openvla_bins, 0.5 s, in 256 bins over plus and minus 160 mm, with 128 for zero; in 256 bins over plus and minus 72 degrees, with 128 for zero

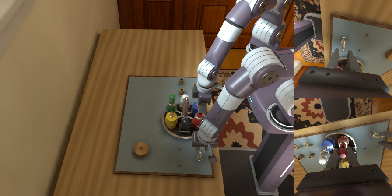R 236 40 1166, 3 66 75, -5 75 -66, 28. L 226 204 1108, 4 47 88, -100 -3 5, 28. Base. Camera 1873, -3 -66 -75

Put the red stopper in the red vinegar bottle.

128 137 139 128 128 128 42 129 146 149 128 128 128 76 128 128 128
